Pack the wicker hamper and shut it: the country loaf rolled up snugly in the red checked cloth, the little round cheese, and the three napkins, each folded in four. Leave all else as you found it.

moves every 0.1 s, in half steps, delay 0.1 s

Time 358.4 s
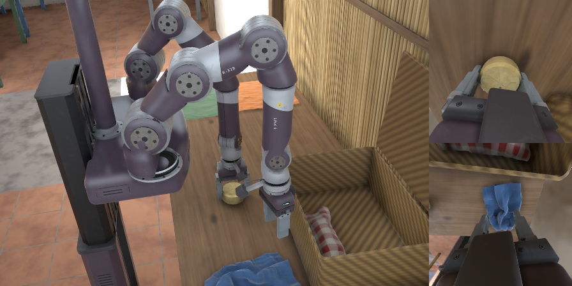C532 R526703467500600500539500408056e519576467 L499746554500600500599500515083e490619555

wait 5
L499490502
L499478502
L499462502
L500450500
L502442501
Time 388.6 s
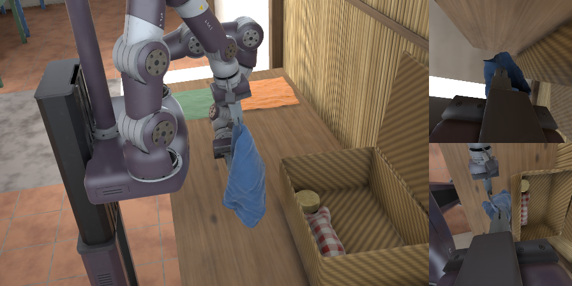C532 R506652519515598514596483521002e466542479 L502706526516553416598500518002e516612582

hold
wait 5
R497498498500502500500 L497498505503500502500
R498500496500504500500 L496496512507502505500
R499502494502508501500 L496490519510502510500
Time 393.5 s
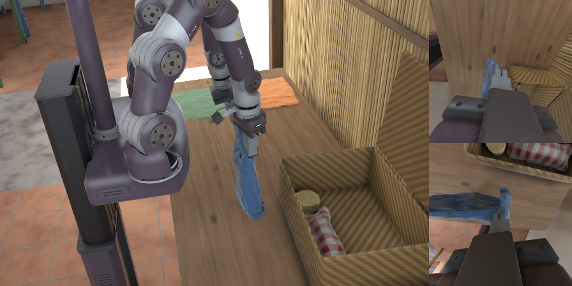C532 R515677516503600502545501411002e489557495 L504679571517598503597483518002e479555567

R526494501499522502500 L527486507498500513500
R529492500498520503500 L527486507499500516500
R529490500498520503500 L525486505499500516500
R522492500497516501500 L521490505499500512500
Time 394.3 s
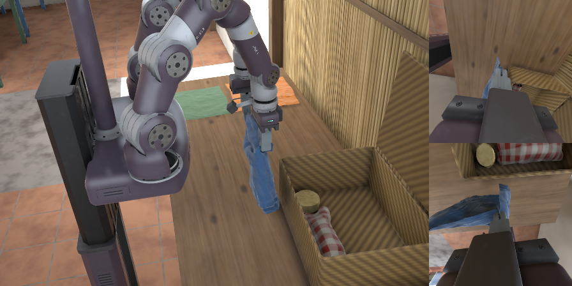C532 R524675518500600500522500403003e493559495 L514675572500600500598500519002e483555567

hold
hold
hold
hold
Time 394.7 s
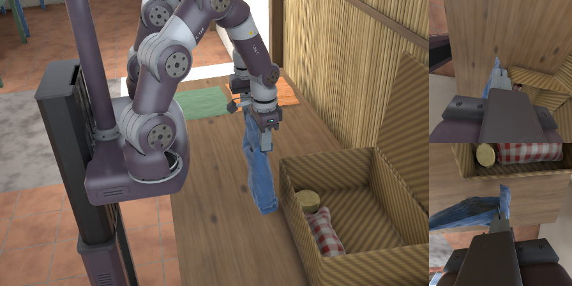C532 R524675518500600500523500403003e493559495 L514675572500600500598500519002e483555567

hold
hold
hold
hold
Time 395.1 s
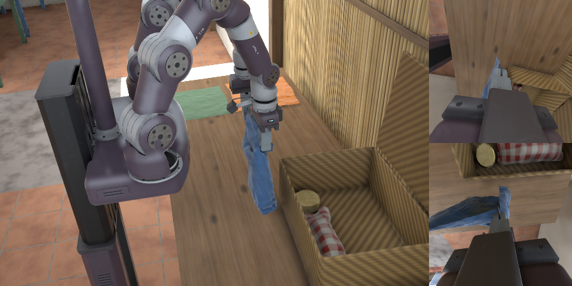C532 R524675518500600500523500403003e493559495 L514675572500600500598500519002e483555567

hold
hold
hold
hold
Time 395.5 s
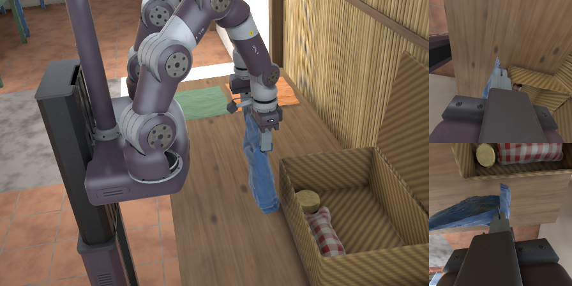C532 R524675518500600500523500403003e493559495 L514675572500600500598500519002e483555567

hold
hold
hold
hold
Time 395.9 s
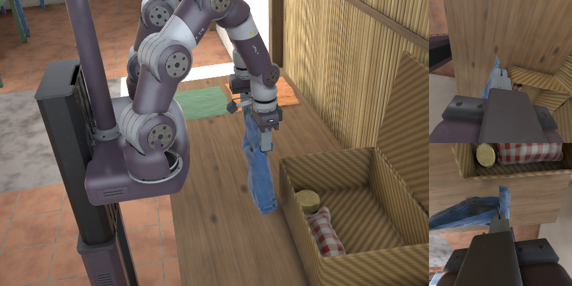C532 R524675518500600500523500403003e493559495 L514675572500600500598500519002e483555567

B497501500
B486503502
B470506504
B457508505
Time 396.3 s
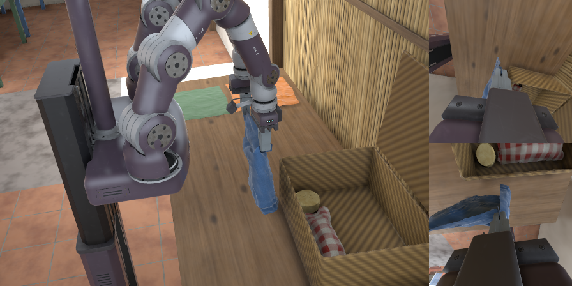C532 R522676518499600500523501403003e487559496 L512675573499600500598500519002e476555568

B451510506
B452510506
B461508505
B476505503
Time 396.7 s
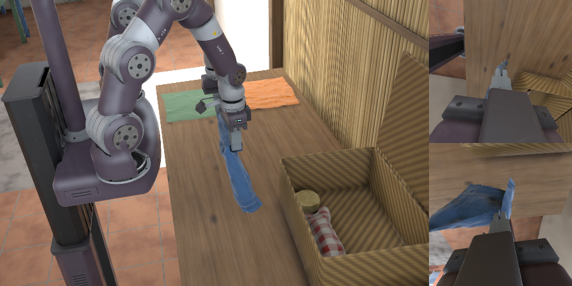C532 R498674521501600500525500403003e467559498 L486674575501600500598499521002e455555569

hold
hold
hold
hold
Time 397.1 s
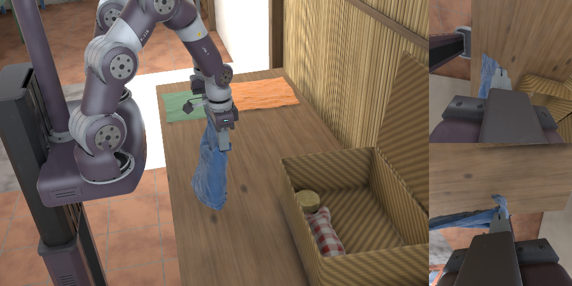C532 R497676521500600500525500403003e466559498 L485675575500600500598500521002e453556570

hold
hold
hold
hold
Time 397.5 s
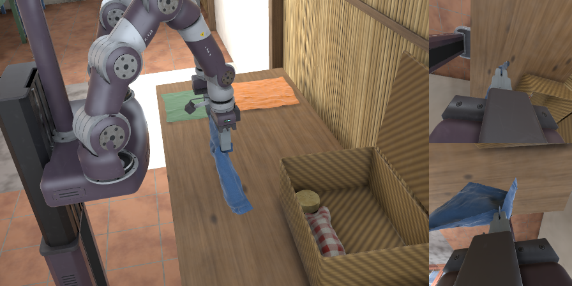C532 R495675521500600500525500403003e465559498 L484675575500600500598500521002e453555570

hold
hold
R497498498500500500500 L497498498
hold
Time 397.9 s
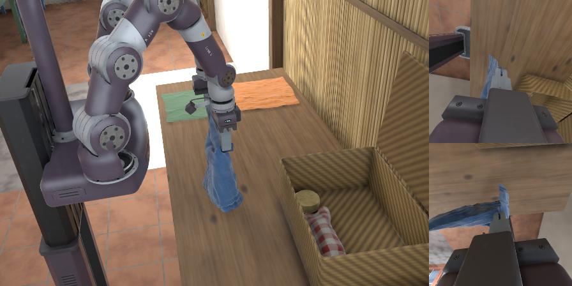C532 R496675521500600500525500403003e465559498 L485675575500600500598500521002e453555570

hold
hold
hold
hold
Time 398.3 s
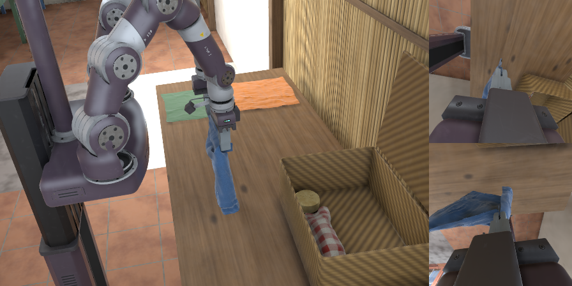C532 R496675521500600501525501403002e465559498 L484675575500600500598500521002e453555569

hold
hold
hold
hold
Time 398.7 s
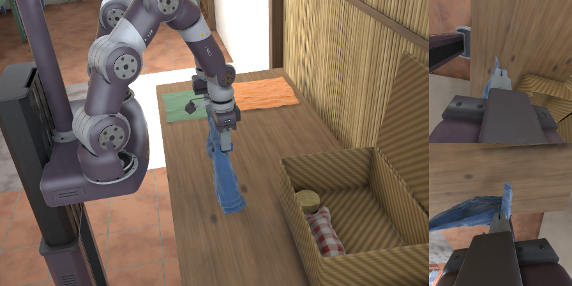C532 R496675521500600501525501403002e465559498 L485675575500600500598500521002e453555569

hold
hold
hold
hold
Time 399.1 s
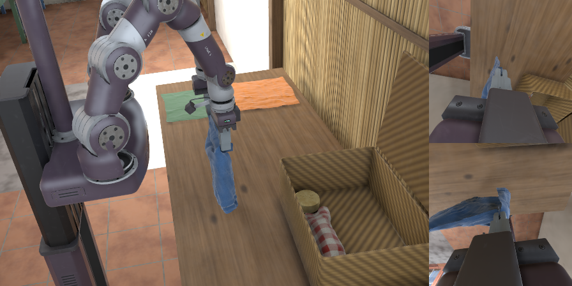C532 R496675521500600501525501403002e465559498 L485675575500600500598500521002e453555569

hold
hold
hold
hold
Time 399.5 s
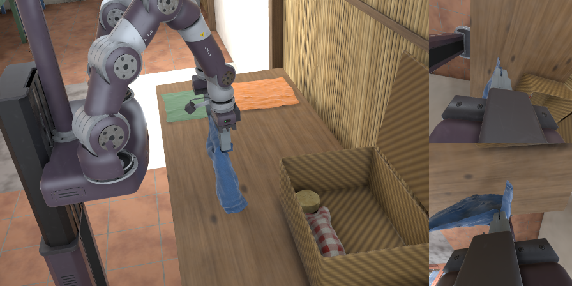C532 R496675521500600501525501403002e465559498 L485675575500600500598500521002e453555569

hold
hold
hold
hold
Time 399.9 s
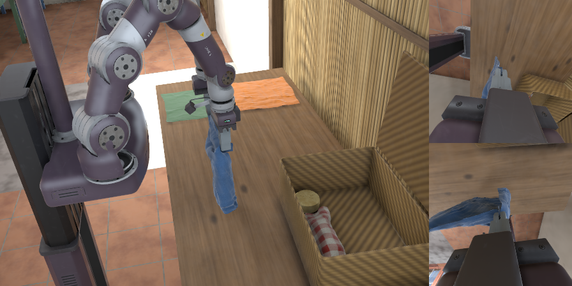C532 R496675521500600501525501403002e465559498 L485675575500600500598500521002e453555569

hold
hold
hold
hold
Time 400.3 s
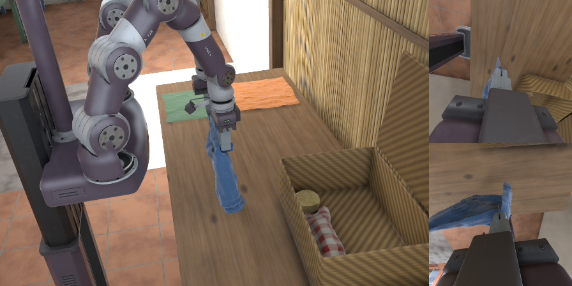C532 R496675521500600501525501403002e465559498 L485675575500600500598500521002e453555569

hold
hold
hold
hold
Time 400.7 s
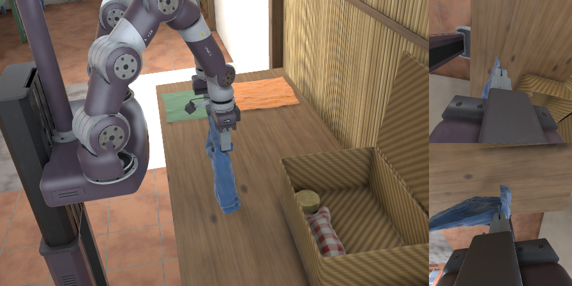C532 R496675521500600501525501403002e465559498 L485675575500600500598500521002e453555569

hold
hold
hold
hold
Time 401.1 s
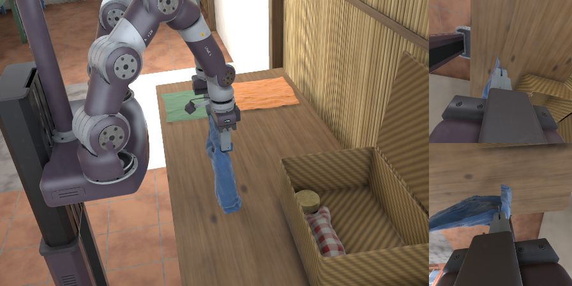C532 R496675521500600501525501403002e465559498 L485675575500600500598500521002e453555569

hold
hold
hold
hold
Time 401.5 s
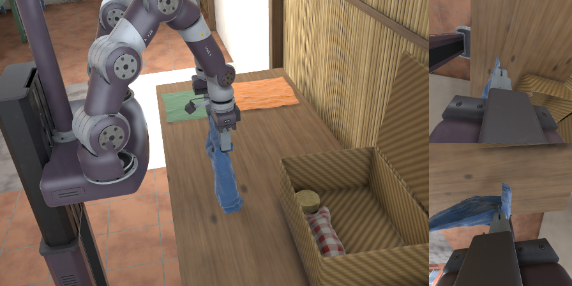C532 R496675521500600501525501403002e465559498 L485675575500600500598500521002e453555569

hold
hold
hold
hold
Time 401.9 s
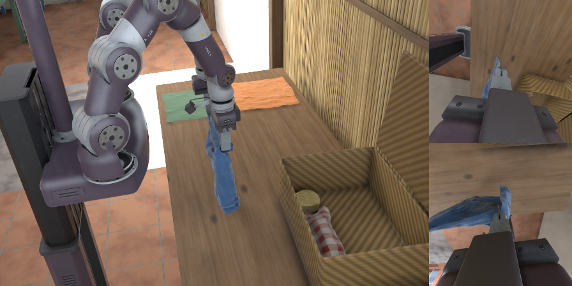C532 R496675521500600501525501403002e465559498 L485675575500600500598500521002e453555569

hold
hold
hold
hold
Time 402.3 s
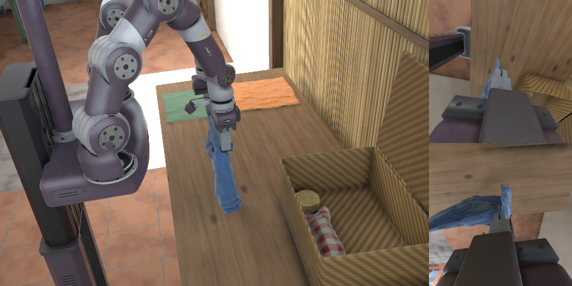C532 R496675521500600501525501403002e465559498 L485675575500600500598500521002e453555569

hold
hold
R501498498501500498500 L499500502
R504498498502500497500 L503500502
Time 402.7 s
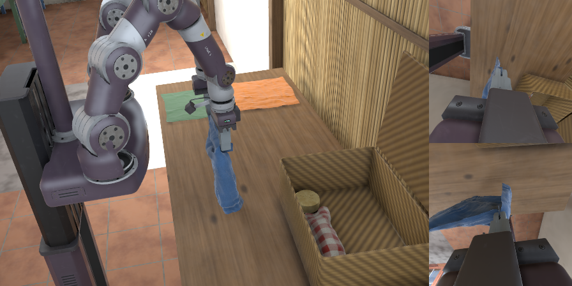C532 R496675521500600501525501403002e465559498 L485675575500600500598500521002e453555569

R508498498505500493500 L508498503501500498500
R511500498507502490500 L510498502
R516500499508502488500 L516500501501502496500
R520500499509502487500 L519500501
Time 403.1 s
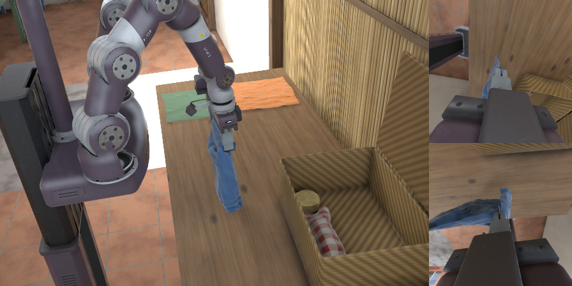C532 R498675522505600505524504403002e465559497 L487675575501600500598499521002e454556569

R523498499511502484500 L520500502501502496500
R524498500513502482500 L524500504502502494500
R523498502511502481500 L524498504502502494500
R525498503511502481500 L525498503501502496500
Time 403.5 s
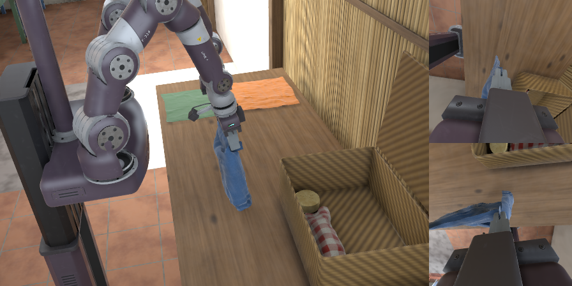C532 R503676522516598514524510403002e465558495 L492675576504600501598496520002e455557570

R526496501511502481500 L525500503501502496500
R524496500511500481500 L524500504501502496500
R522498500509500480500 L522500503501502496500
R518498498508502481500 L519500501502500497500
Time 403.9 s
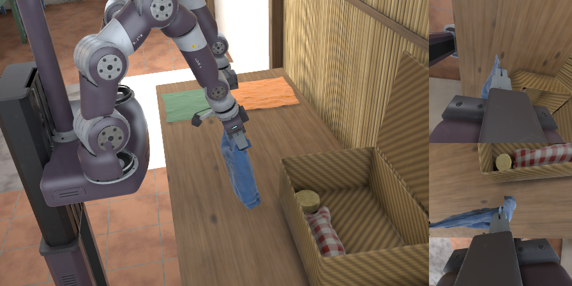C532 R509675523529593521524514404002e463560493 L498675577507600501598493519002e457558570

R518498498504502483500 L518498503502500497500
R517500500503502482500e491514496 L517500504501500496500e506504502
R516500501501502481500e492512502 L517500504501500496500
R516498501499502480500e493512503 L518500503e504502501
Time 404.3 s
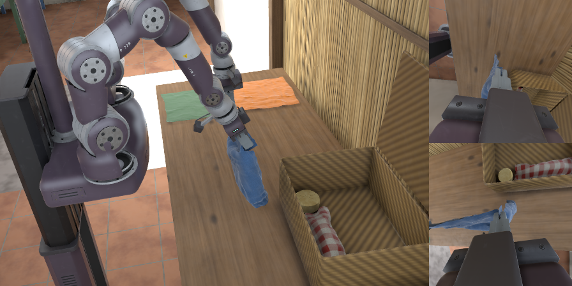C532 R513676524541588524525514404002e459565490 L502675577509600502598491519002e459559570

R516500499500502478500e499510509 L518500503501502496500
R517500500500504478500e504510512 L518500503
R516500501499504477500e504512515 L518498503501500496500
R516500501499504477500e503516514 L517500504e503504502
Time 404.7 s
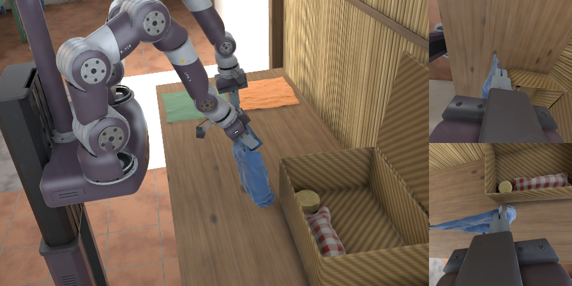C532 R518676524556580523525510404002e458568492 L507675578512599502598488518002e461561570

R516498501499504477500e503518514 L517500504501500496500e512506501
R514498500499504477500 L516500501e513506502
R514500500498504479500 L516500501502500497500e509504501
R514502500498504479500 L515500503e509508501
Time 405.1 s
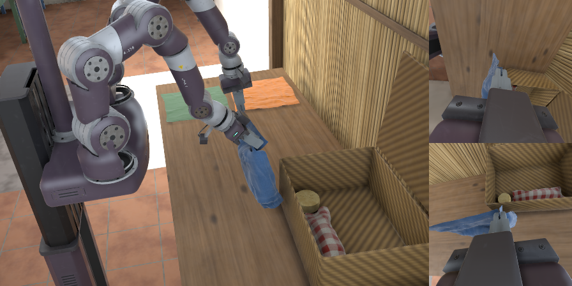C532 R521676525569570520524505403002e459572495 L511675578514599503597486518002e463562570

R513500499496504481500 L515498503499500497500e505504503
R512498501498504482500 L512498501499500497500e505504503
R509498501497502483500 L509500501501500496500e506506502
R508498498499502484500 L509500501e506506502
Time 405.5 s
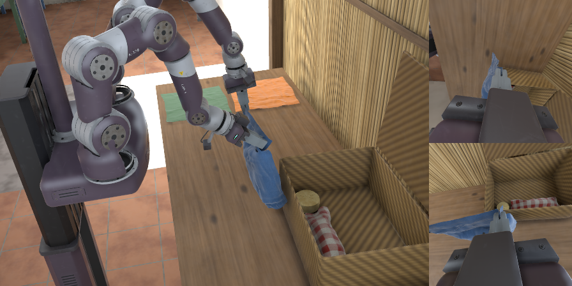C532 R524676526577561518522501402002e460575498 L514675579515599503597484518002e464563571

R506498499499502487500 L509498501e503504502
R504500498498502489500 L507498500e503504502
Le502502501
R501498498501502496500 L500498500501500498500
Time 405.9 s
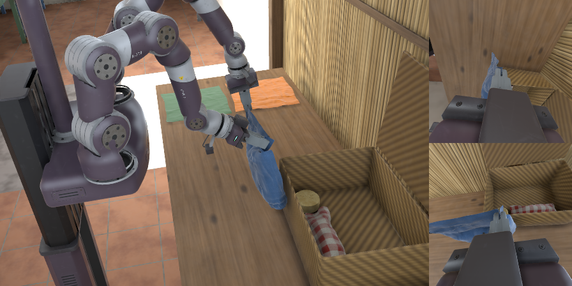C532 R526676526582554516521498402002e461579501 L516675579517599503597483518002e464564571

R500498500499502497500
R498498499
hold
hold
hold
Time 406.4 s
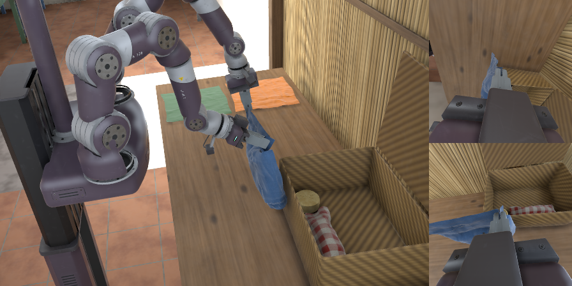C532 R526676526583553516520497402002e461580501 L516675579517598503597483518002e464564571

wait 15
R498504499 L498502499499500502500
R498510499503498499500 L498508499
R499518497504498501500 L498516499499500504500
R499526497506498502500 L498522499500500507500
R499532497506496502500 L498526499500500507500
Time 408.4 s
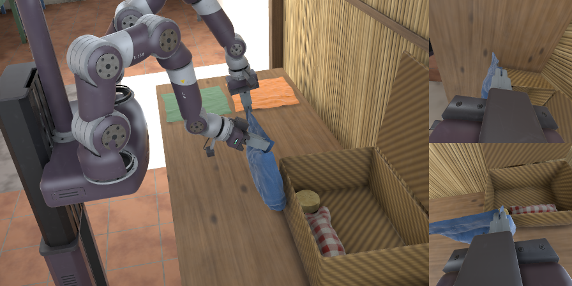C532 R526679526583553518521499402002e462583502 L516678579514599502597486518002e467566571

R497534498507496500500 L497530501500500507500
R497532498 L497530501499500504500
R497532498504498501500 L496528499499500504500
R495528497 L496524499
